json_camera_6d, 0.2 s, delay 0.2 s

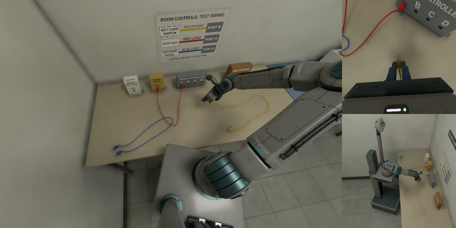R 218 -97 819, -30 24 92, 64 -67 39, 13. Base. Head 11 60. Camera 1567, 0 -50 -87
{"arm": {"position": [0.218, -0.097, 0.819], "rotation": [-0.707, -0.705, -0.047, 0.638, -0.665, 0.388], "gripper": 0.013}, "base": [0.000, 0.000, 0.000], "head": [0.192, 1.047]}

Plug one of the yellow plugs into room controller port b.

{"arm": {"position": [0.172, -0.133, 0.847], "rotation": [-0.413, -0.909, 0.052, 0.891, -0.391, 0.230], "gripper": 0.006}, "base": [0.000, 0.000, 0.000], "head": [0.192, 1.047]}
